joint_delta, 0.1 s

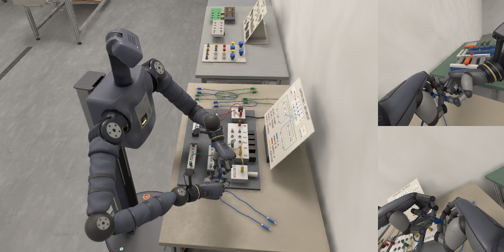R joints 42 66 -73 120 -13 -9 153, 483 -108 199, 9 94 -34, 99 -10 -3, 2, tips 18 34 107, 18 57 108, 6 45 63, -10 43 56, -22 42 51. L joints 35 12 -46 112 33 -67 35, 483 -106 216, 0 -49 -87, -82 50 -27, 0, tips 18 -37 105, 19 -56 107, 6 -43 67, -10 -40 59, -21 -40 53. Torso joints 748. Base. Camera 649 -961 1250, -24 71 -66, 96 29 -4

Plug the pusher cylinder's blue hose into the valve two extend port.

R503500498501502499499498t500502499i500497499m500500500r500500500l501499500 L499500499499499500500500t501494498i500504498m500500498r500499497l500499498 B500500500
